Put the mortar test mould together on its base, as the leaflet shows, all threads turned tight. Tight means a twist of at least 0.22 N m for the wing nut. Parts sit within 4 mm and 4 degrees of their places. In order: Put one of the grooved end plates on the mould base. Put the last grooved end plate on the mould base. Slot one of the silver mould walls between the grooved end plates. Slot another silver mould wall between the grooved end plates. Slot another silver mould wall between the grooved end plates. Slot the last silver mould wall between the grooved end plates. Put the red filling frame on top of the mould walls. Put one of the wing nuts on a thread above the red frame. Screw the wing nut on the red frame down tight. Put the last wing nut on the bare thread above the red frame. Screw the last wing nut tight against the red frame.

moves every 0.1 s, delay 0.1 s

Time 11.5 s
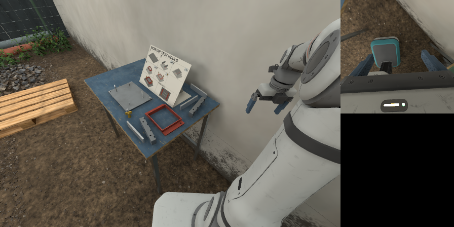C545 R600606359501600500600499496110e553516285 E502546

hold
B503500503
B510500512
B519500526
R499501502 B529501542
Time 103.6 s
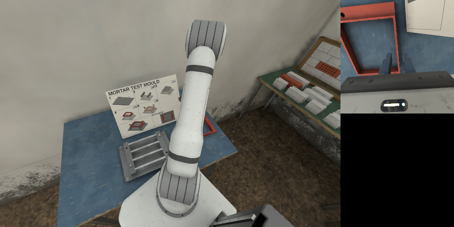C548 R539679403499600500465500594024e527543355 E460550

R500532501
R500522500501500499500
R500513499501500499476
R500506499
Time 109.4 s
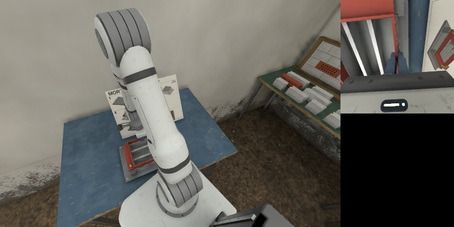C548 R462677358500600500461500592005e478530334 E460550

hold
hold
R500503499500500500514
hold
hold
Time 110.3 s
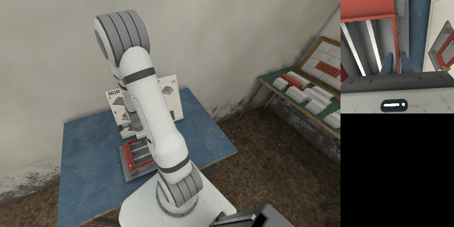C548 R462678358500600500461500592019e477531334 E460550

hold
R500481502
R500462507500500500540
R500450519500500500540
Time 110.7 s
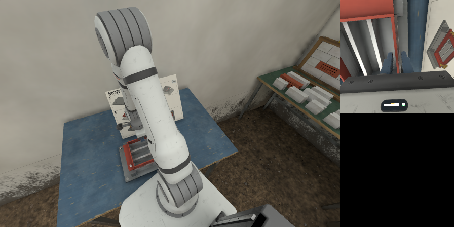C548 R462668360500600500461500592019e481526329 E460550

R501448531500500500540
R500448541500500500540
R500449543500500500540
R499450543500500500533
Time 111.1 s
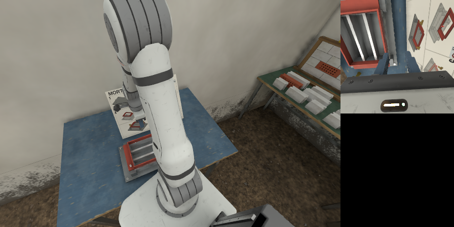C548 R462649374500600500461500592046e491520320 E460550

R498451545
R497453547
R497455548
R496457549
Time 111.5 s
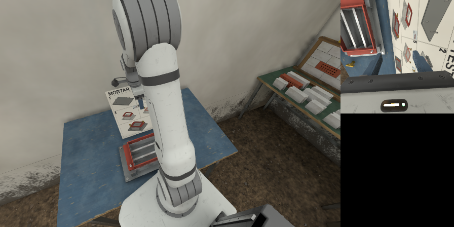C548 R462629393500600500461500592070e493520321 E460550

R496460552500499500500
R496464555
R497471558
R498485561
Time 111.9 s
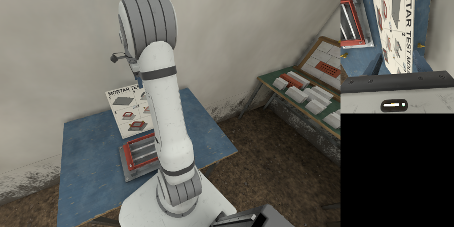C548 R460614415500600500460500592070e491526332 E460550

R499501561
R502521552
R505537540
R506546527
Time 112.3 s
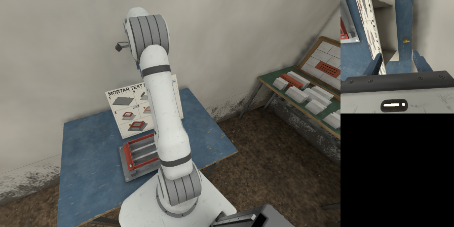C549 R461620436500600499460501592070e488539350 E460550

R506548518
R507549513
R507549510
R507548507
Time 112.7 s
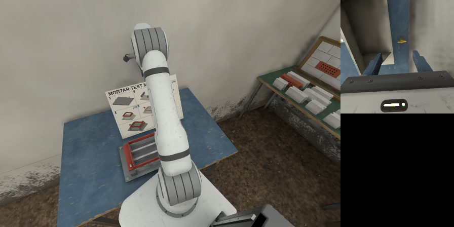C548 R464640443500600500460500592070e488548359 E460550

R506547505
R506545504
R506543504
R506540503
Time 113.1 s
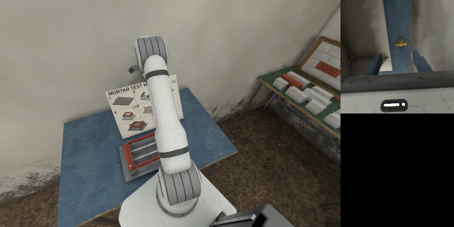C548 R467659445500600500460500592070e487556365 E460550

R506536501
R504523500
R501509500
hold
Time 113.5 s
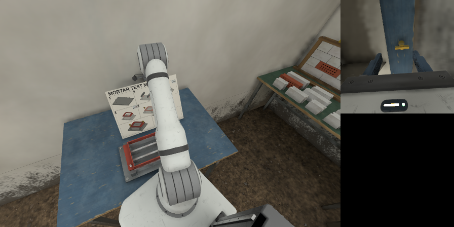C548 R468669445500600500460500592070e488561368 E460550

hold
hold
R498512503
R497525506
R498536505
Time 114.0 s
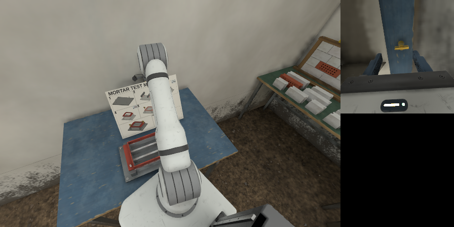C548 R467672446500600500460500592070e487565371 E460550

R499536502
R500528499
R500516500500500500460
R500506501500500500460
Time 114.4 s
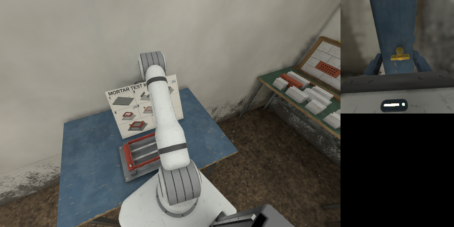C548 R467685447500600500460500592070e486572374 E460550

R500502500500500500460
R500499499501500500460
R500499499500500500460
R500499500500499500460
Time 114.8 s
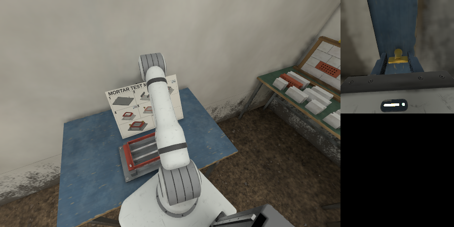C548 R467686447500600500460500592042e486572374 E460550

R501500500500500500490
R501500500500500500490
R500500500500500500490
hold
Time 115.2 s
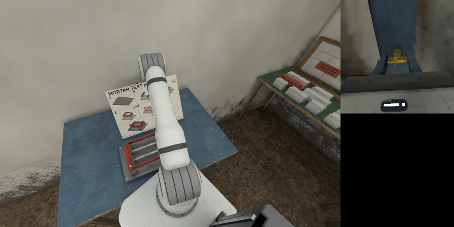C548 R467686447500600500459500591042e486572374 E460550

hold
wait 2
R500489500
R500479500
R500472499
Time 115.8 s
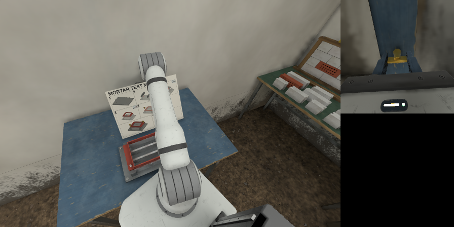C549 R467682447500600500459500591042e486570373 E460550

R500473498
R499472498
R499472498
R498470497
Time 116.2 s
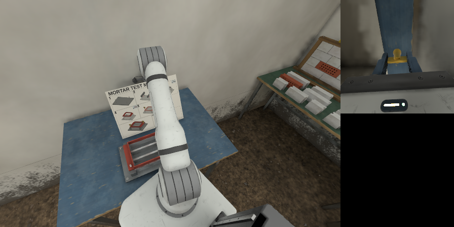C548 R467671446500600500459500591042e487563369 E460550

R498469497
R498466496
R498464495
R497461493500499500500
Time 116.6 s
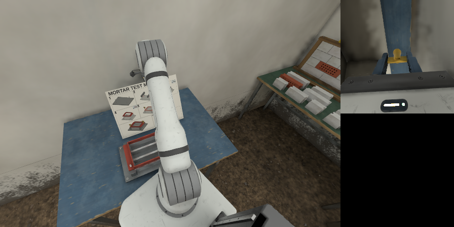C548 R466657444500600500459500591042e487556365 E460550

R496459492500497500500
R496458491500496500500
R495457490500495500500
R493451486500493500500
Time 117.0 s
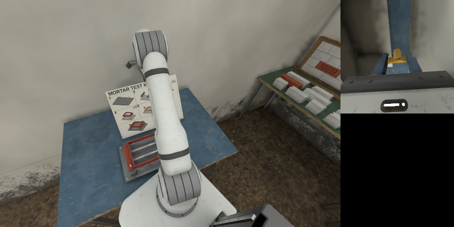C548 R464640441500600501455500589042e488547358 E460550

R490445481499492500500
R488444473499492500500
R485449466500492500500
R481462456500491501500
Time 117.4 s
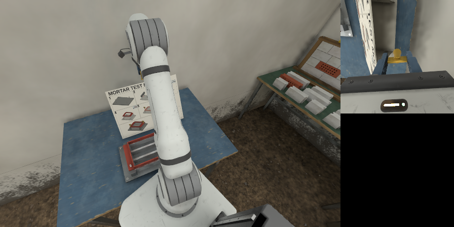C549 R459618430500600500445500583042e488535345 E460550

R479477447500491500500
R478495443499491500500
R477509442499492500500
R478520444499492500500
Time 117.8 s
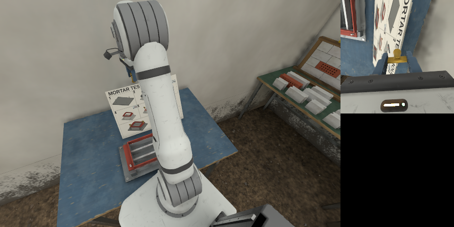C548 R449616405500600500434500575042e488525329 E460550

R479526446500492500500
R480531448500491500500
R481534449500491501500
R482536450499492501500
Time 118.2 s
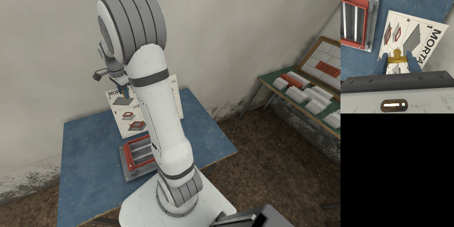C548 R441627387500600501426499567042e486521320 E460550

R483537451499492500500
R483539453500491500500
R483540453500491500500
R483541454500492500500
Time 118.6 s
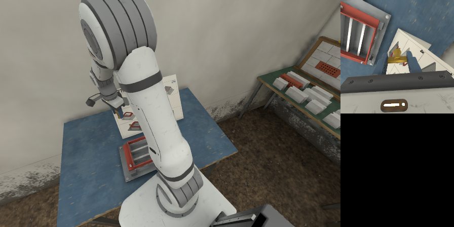C548 R434643367500600501418500558042e480522316 E460550

R484540456500492501500
R486536461499493501500
R490529469499494500500
R494517483
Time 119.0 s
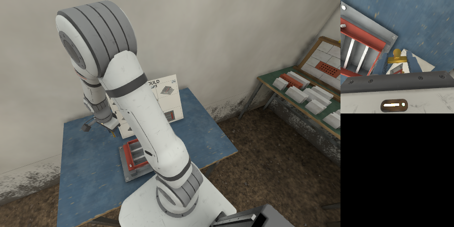C548 R428658351500600500413500549042e471525316 E460550

R498506494
hold
hold
hold
